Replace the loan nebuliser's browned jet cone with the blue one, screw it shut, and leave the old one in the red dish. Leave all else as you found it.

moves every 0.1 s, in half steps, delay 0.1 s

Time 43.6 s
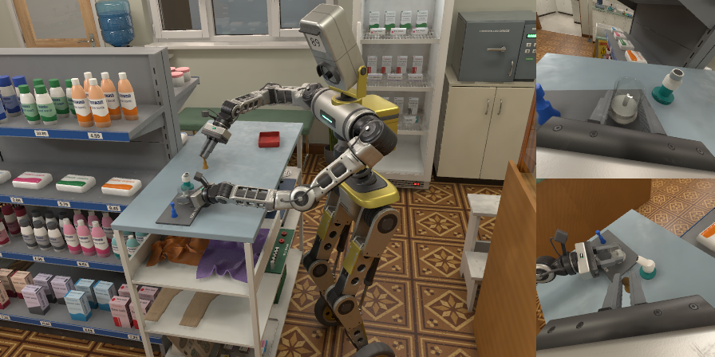C528 R431684647449567445427500568013e501651736 L411711618419531549552500586043e523688567

R555504592500494500500
R554504590e591410528
R553504592502498500500e592422517
R553506592e593444511
R555506592
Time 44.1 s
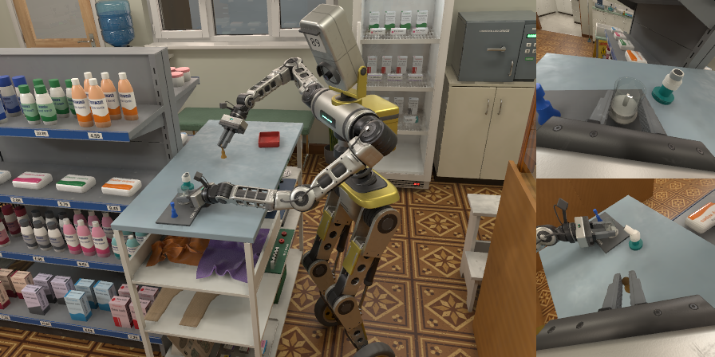C528 R447685672451567444424500565013e527627746 L411711618419531549552500586043e523688567

R555504592
R554504590
R554506590
R554506590
R555506592
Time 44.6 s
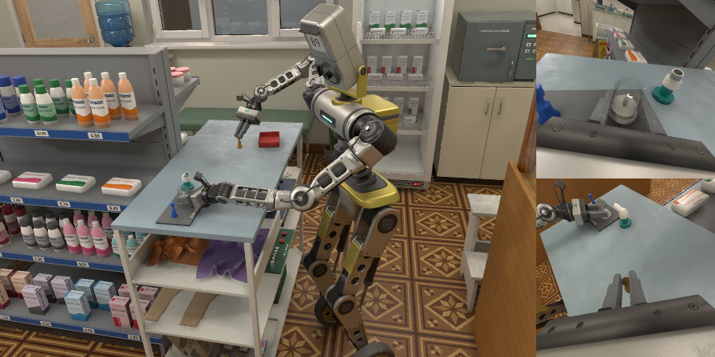C528 R462686698451567444424500565013e554624747 L411711618419531549552500586043e523688567

R555506592
R552506590
R552504590
R553504592
R555506592
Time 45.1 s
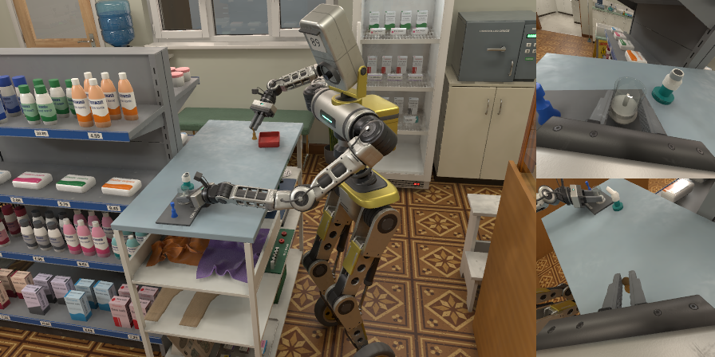C528 R477687723452567444424500565013e571629742 L411711618419531549552500586043e523688567

R552506590
R549506585e510518498
R538516563e502522501
R524528542
R511530520
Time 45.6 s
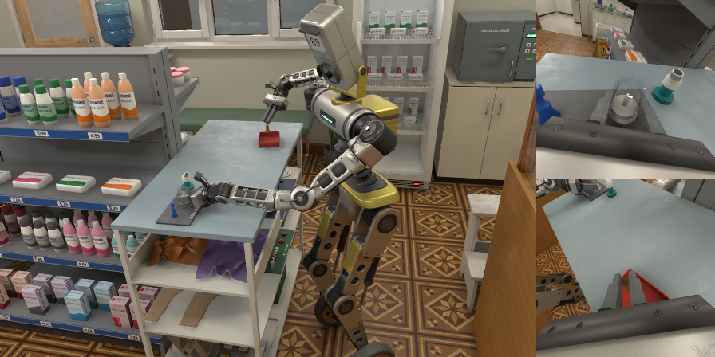C528 R491690745452567443424500565013e577633741 L411711618419531549552500586043e523688567

R503528505
R500518500
hold
hold
hold
